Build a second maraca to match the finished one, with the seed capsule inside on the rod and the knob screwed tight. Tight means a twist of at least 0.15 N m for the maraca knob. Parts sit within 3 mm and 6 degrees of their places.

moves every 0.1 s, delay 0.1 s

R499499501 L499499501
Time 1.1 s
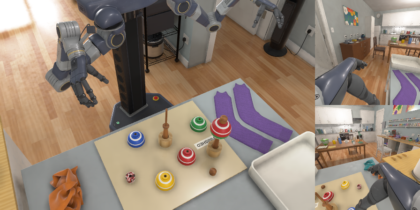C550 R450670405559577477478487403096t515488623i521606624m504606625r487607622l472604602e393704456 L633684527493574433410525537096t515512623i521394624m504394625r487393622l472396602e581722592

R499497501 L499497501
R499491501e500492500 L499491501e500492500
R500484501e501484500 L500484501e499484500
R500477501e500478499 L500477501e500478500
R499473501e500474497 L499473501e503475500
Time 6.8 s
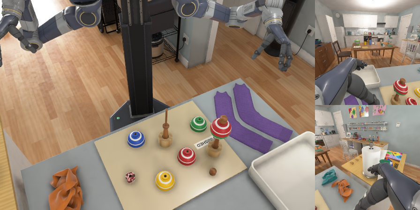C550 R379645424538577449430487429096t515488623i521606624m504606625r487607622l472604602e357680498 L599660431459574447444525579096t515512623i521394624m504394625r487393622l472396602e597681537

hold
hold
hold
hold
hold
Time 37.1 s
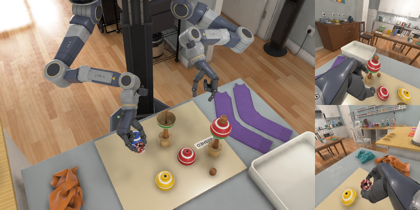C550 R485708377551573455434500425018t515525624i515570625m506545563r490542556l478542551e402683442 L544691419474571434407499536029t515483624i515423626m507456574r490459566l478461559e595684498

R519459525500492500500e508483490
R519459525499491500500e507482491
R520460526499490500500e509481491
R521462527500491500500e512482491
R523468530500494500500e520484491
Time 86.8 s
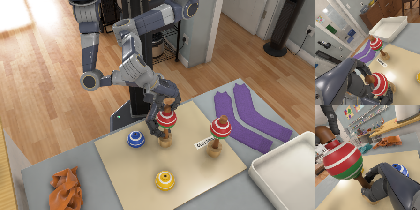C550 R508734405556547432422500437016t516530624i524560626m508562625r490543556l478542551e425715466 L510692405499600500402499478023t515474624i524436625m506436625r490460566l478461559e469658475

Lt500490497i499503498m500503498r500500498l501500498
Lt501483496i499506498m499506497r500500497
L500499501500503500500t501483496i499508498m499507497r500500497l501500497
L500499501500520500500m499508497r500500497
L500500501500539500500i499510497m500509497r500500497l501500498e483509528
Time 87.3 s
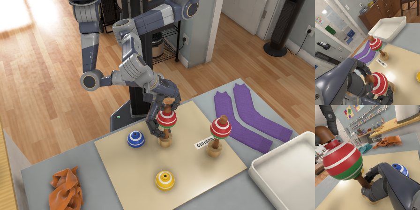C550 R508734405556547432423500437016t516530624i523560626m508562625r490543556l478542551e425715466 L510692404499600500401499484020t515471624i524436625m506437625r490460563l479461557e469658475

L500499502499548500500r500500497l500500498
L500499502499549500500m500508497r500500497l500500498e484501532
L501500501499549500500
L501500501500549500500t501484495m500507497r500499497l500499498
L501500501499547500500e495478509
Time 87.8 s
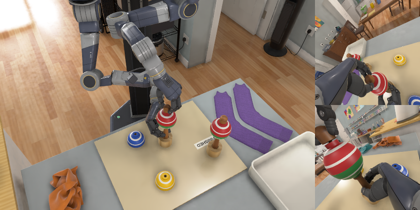C550 R508734405556547432422500437016t516530624i523560626m508562625r490543556l478542551e425715466 L509692405499600501425499566019t516471624i524437625m506438625r490460559l479461554e460659491

L501500501499544500500
L500500502499544500500r500499499l500499498e504486488
L500500502499545500500
L501499501499547500500
L501500501500549500500r499499499
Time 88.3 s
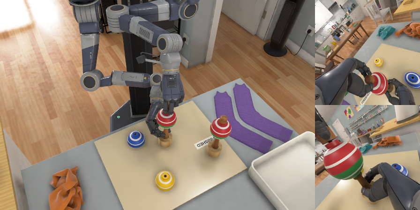C550 R508734405556547432422500437016t516530624i523560626m508562625r490543556l478542551e425716466 L509692405499600501499499600019t516472624i524437625m506438625r490459557l478459551e461650489

L501500501500549500500
L500500501500549500500e530483460
L500500501500550501500
L500500502500550501500i499508498m500506498r500499499e534494464
L501500502500536500500t500493498i499504499m500503499
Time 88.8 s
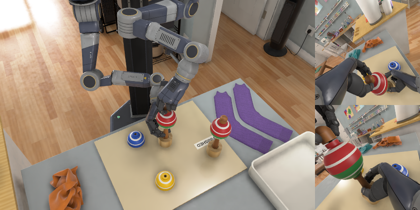C550 R508734405556547432422500437016t516530624i523560626m508562625r490543556l478542551e425715466 L509692404500600500579500561019t516472624i524437625m506438625r490458556l478459551e474642468

L501500502500516500500t500501500i500499500m499500500r500501500
Lt500502500i500498500m500499500r500501500
Lt500502500i500497500m500497500
Lt500503500i500496500m500496500
Lt500506500i500494500m500491500r500501502l500501501
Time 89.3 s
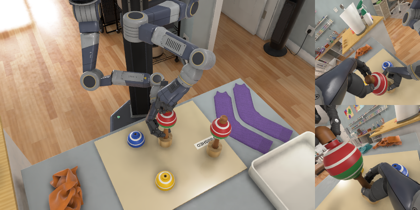C550 R508734405556547432422500437016t516530624i523560626m508562625r490543556l478542551e425715467 L509692405500600500591500541025t516475624i524434625m506435625r490458556l478459551e480642462

Li500494500r500501506l501502505
Lt500503500r500501505l500501504
L500499501l500501503
Lr500500502l500500502
L500499501500488500500r500500502
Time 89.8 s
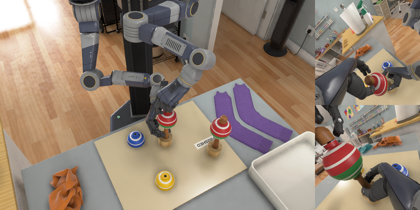C550 R508734405556547432423500437016t515530624i523560626m508562625r490543556l478542551e425715466 L509692404500600500591500541038t515480624i524427625m506427625r490460561l478461555e480642462

L500499501500468500500r500500502l501500502e481497519
L500499501500455500500r500500502
L500499502500451500500r500500502l500500502e470505535
L500500502500451499500r500500502l500500502
L500500501500451499500r500500502e474513539
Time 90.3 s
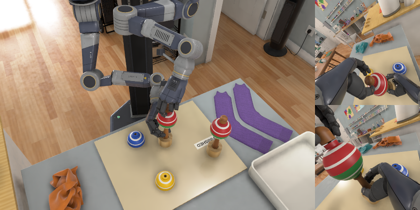C550 R508734405556547432423500437016t515530624i523560626m508562625r490543556l478542551e425715466 L509692405499600501545500589038t515480624i524427625m506427625r490460565l478461558e470643474

L500499501500452499500
Re500499500 L501499501500455499500e484512531
L501500501500457499500
L500499500500457499500
L500499500500457499500
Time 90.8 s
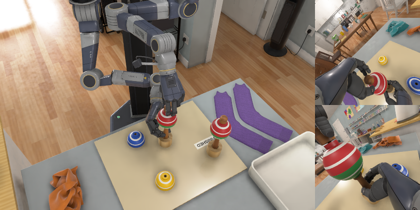C550 R508734405556547432423500437016t515530624i523560626m508562625r490543556l478542551e425715467 L509692405499600501463499593038t515480624i524427625m506427625r490460566l478461559e460650492

L500500500500455500500e502520497
L500500501500452500500
L501499501500451500500
L501499501500451500500e514499470
Rt506530488i497481492m498489496 L501500501500451500500e518489463
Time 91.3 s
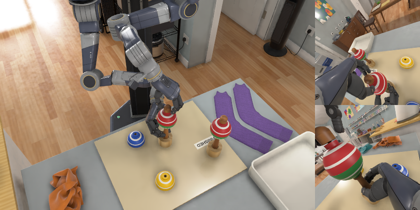C550 R508734405556547432423500437016t515530624i523560626m508562625r490543556l478542551e425715466 L509692404500600500405499531038t515480624i524427625m506427625r490460566l478461559e462660488

L501499501500454500500
L501499501501471500500e516489474
L501499501501489501500
hold
hold
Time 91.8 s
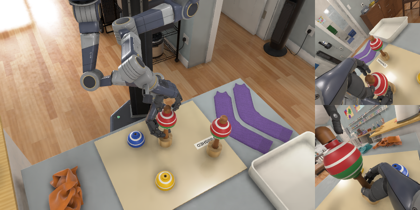C550 R508734405556547432422500437016t516530624i524560626m506562625r490543556l478542551e425715466 L509692404500600500403500478038t515480624i524427625m506427625r490460566l478461559e469656475

hold
L501500500
Lt500495500i500505500m500505500
hold
L500499501
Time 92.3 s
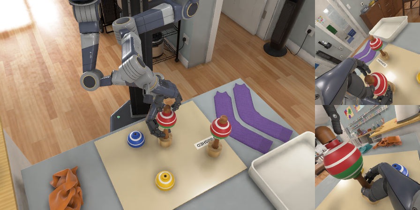C550 R508734405556547432423500437016t516530624i524560626m506562625r490543556l478542551e425715466 L509692404500600501402500478033t516477624i524430625m506430625r490460566l478461559e469655474

L500499501499500500500t499496500i500505500m500505500
Lt499496500
Li500505500m500505500
Lt500501500i500505500m500499500
Li500505500m500499500
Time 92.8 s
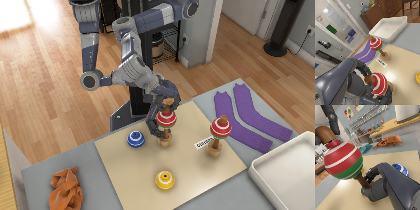C550 R508734405556547432422500437016t516530624i524560626m506562625r490543556l478542551e425715466 L509692404500600500402500478023t515473625i524436625m506435626r490460566l478461559e469655475

Lt500495499i499501499m500503499
Lt501489498i499502499m500506499r500500498l501500498
Lr500500497
Lt501490498i499504499m500505498l501500497
L501500501500511501500t501489497i499505498m500506497r500500497
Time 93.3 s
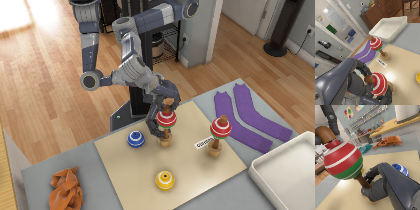C550 R508734405556547432423500437016t516530624i524560626m506562625r490543556l478542551e425715466 L509692404500600500402500478021t515472624i524437625m506435626r490460564l479461557e469655475

L500500501500531501500i499506498m500507497r500500497l501500498
L500500502499544500500r500500497l500500498e480506534
L500499502499549500500t499488497r500500497l500500498
Rt504530488 L500499502499549500500t499486496i499506498m499507498l500500498
L501500501499548499500t499484495i499507498m499508497r500499497l500499498e490487522
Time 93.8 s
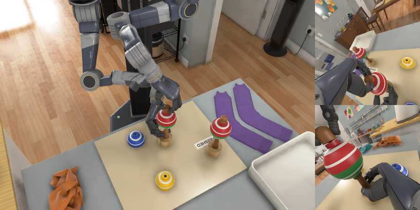C550 R508734405556547432422500437016t516530624i524560626m506562625r490543556l478542551e425715466 L509692404498600501410498543020t516471624i523438625m506436625r490460560l479461554e462657487

L501500501499546499500l500499498
L500500502499544500500e497479506
L500500502499543500500r500499498l500499499e503493492
Re500500500 L501500501499544500500e508506480
L501500501499547500500
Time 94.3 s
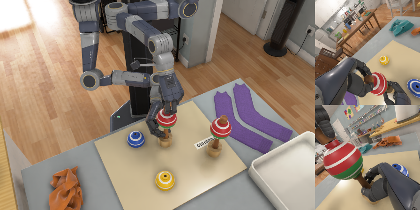C550 R508734405556547432423500437016t516530624i524560626m506562625r490543556l478542551e425715466 L509692404499600501472499596019t516471624i523438625m506436625r490459557l478459552e459650493

L501499501499548500500r499498499l500499499
L501500501500549500500
L501500501500550500500
L500499501500550501500e531491459
L500500502500550501500
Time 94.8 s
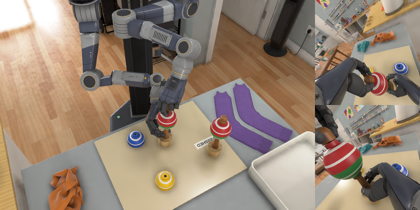C550 R508734405556547432422500437016t516530624i524560626m506562625r490543556l478542551e425715467 L509692404500600500558500581019t516471624i523438625m506436625r490457556l478458551e469647475

L500500502500546501500t498489497i499505499m500506498e532492468
L501499502501529501500t499496499i500502499m500502499
Lt500501500i500499500m500499500
Lt500502500i500498500m500498500
L499500502500500500500t500503500i500497500m500497500
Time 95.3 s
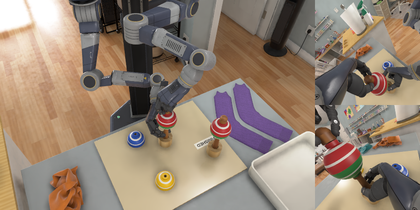C550 R508734405556547432422500437016t516530624i524560626m506562625r490543556l478542551e425715467 L509692404499600500591501541022t516472624i524437625m505434625r490457556l478458551e480644462

L500500502t500504500i500496500m500496500
Lt500506500i500493500m500494500r500502504l501502504
Li500493500l500501503
Lt499503500m501497500r500502507l501502506
Lr500500504l500501503
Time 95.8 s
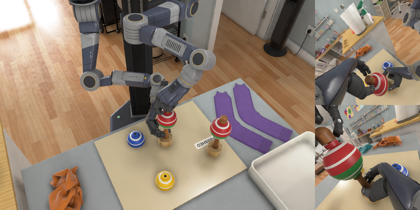C550 R508734405556547432423500437016t515530624i524560626m506562625r490543556l478542551e425715467 L509692404499600500591501541035t516479624i524429625m506428625r490459559l478459554e480644462

L500499501500497500500r500500504
L500499501500480500500l500500502e489495511
L500499501500461500500r500500502
L499499502500453500500r500500502
L500499501500451500500l501500501e470506537
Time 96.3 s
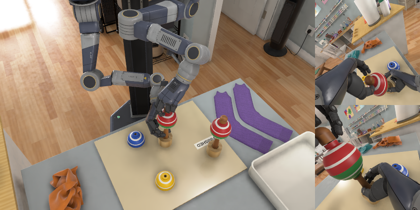C550 R508734405556547432423500437016t515530624i524560626m506562625r490543556l478542551e425716467 L509692404499600500569500572037t515479624i524427625m507427625r490459564l478461558e475643468

L500500501500451499500r500501501l501500501
L500499501500451499500e476514539
L501499501500453499500l500500501
L501499501500455500500e486513528
L500499500500456499500
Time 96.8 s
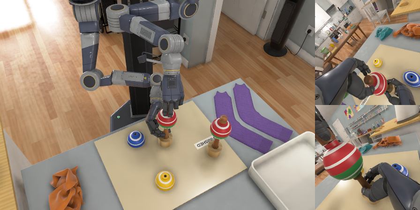C550 R508734405556547432423500437016t515530624i524560626m506562625r490543556l478542551e425715467 L509692405499600501487499599037t515479624i524427625m507427625r490460566l479461559e461649488

L500499500500457499500
L500500500500456499500
L500500500500453500500e505516490
L501500501500451500500
Ri496480491 L501499501500451500500
